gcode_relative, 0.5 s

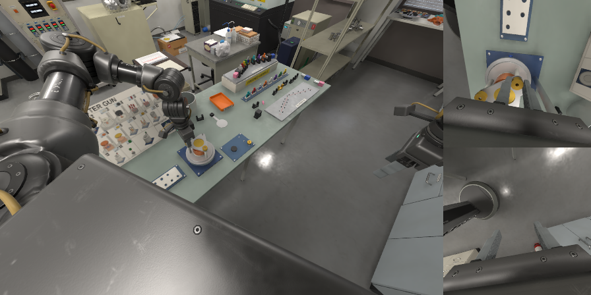R 480 -309 1182, 0 0 -100, 88 -48 0, 69. L 419 343 998, 0 0 -100, 51 86 0, 24. Base. Camera 115 30 1549, 51 23 -83, 41 -91 0

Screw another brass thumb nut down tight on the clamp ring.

T2 G91 G1 X0.1 Y0.1 Z0.0 A-0.7 B-0.2 C-58.0 S12.2
